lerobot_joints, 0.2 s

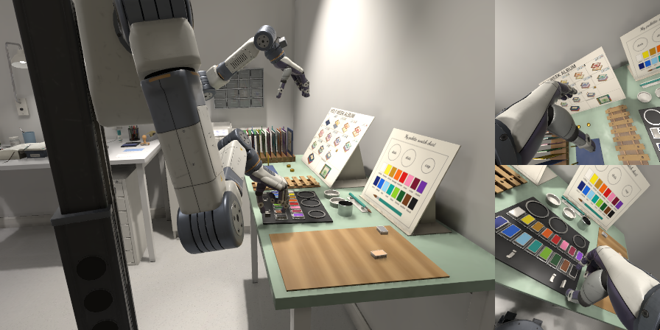R joints 8 12 -62 113 -24 -100 77, 359 -18 41, 0 0 -100, 94 -34 0, 28, tips 15 17 125, 15 77 126, 6 43 74, -10 40 66, -22 39 60. L joints 57 49 -38 113 50 -94 42, 569 258 349, 0 0 -100, -100 0 0, 96, tips 15 12 123, 21 -106 124, 4 -106 125, -13 -107 122, -28 -104 102. Torso joints 780. Base. Camera 36 -726 398, 32 91 -28, 94 -34 -3
{"right_j1.pos": 7.8, "right_j2.pos": 12.3, "right_j3.pos": -62.4, "right_j4.pos": 113.3, "right_j5.pos": -24.3, "right_j6.pos": -100.0, "right_j7.pos": 77.2, "right_grip.pos": 29, "right_thumb_x.pos": 14.7, "right_thumb_y.pos": 16.9, "right_thumb_z.pos": 124.5, "right_index_x.pos": 14.9, "right_index_y.pos": 77.1, "right_index_z.pos": 125.6, "right_middle_x.pos": 6.1, "right_middle_y.pos": 43.3, "right_middle_z.pos": 73.9, "right_ring_x.pos": -9.9, "right_ring_y.pos": 40.0, "right_ring_z.pos": 66.3, "right_little_x.pos": -21.5, "right_little_y.pos": 38.6, "right_little_z.pos": 59.8, "left_j1.pos": 56.6, "left_j2.pos": 49.3, "left_j3.pos": -38.4, "left_j4.pos": 112.6, "left_j5.pos": 50.3, "left_j6.pos": -93.9, "left_j7.pos": 41.8, "left_grip.pos": 100, "left_thumb_x.pos": 15.0, "left_thumb_y.pos": 12.0, "left_thumb_z.pos": 123.1, "left_index_x.pos": 21.1, "left_index_y.pos": -105.6, "left_index_z.pos": 124.2, "left_middle_x.pos": 4.0, "left_middle_y.pos": -106.2, "left_middle_z.pos": 125.3, "left_ring_x.pos": -12.6, "left_ring_y.pos": -106.9, "left_ring_z.pos": 121.5, "left_little_x.pos": -28.2, "left_little_y.pos": -104.4, "left_little_z.pos": 102.2, "t1.pos": 780.3, "forward.pos": 0.0, "left.pos": 0.0, "turn_left.pos": 0.0}

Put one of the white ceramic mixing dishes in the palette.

{"right_j1.pos": 11.0, "right_j2.pos": 10.7, "right_j3.pos": -60.6, "right_j4.pos": 110.6, "right_j5.pos": -21.5, "right_j6.pos": -98.5, "right_j7.pos": 74.1, "right_grip.pos": 45, "right_thumb_x.pos": 14.8, "right_thumb_y.pos": 6.7, "right_thumb_z.pos": 124.4, "right_index_x.pos": 14.9, "right_index_y.pos": 87.1, "right_index_z.pos": 125.4, "right_middle_x.pos": 6.0, "right_middle_y.pos": 43.4, "right_middle_z.pos": 74.1, "right_ring_x.pos": -9.9, "right_ring_y.pos": 39.9, "right_ring_z.pos": 66.3, "right_little_x.pos": -21.3, "right_little_y.pos": 38.6, "right_little_z.pos": 59.8, "left_j1.pos": 56.6, "left_j2.pos": 49.3, "left_j3.pos": -38.4, "left_j4.pos": 112.4, "left_j5.pos": 50.3, "left_j6.pos": -93.8, "left_j7.pos": 41.7, "left_grip.pos": 100, "left_thumb_x.pos": 15.0, "left_thumb_y.pos": 12.0, "left_thumb_z.pos": 123.1, "left_index_x.pos": 21.1, "left_index_y.pos": -105.6, "left_index_z.pos": 124.2, "left_middle_x.pos": 4.0, "left_middle_y.pos": -106.2, "left_middle_z.pos": 125.3, "left_ring_x.pos": -12.6, "left_ring_y.pos": -106.9, "left_ring_z.pos": 121.5, "left_little_x.pos": -28.2, "left_little_y.pos": -104.4, "left_little_z.pos": 102.2, "t1.pos": 780.3, "forward.pos": -0.1, "left.pos": 0.0, "turn_left.pos": 0.0}
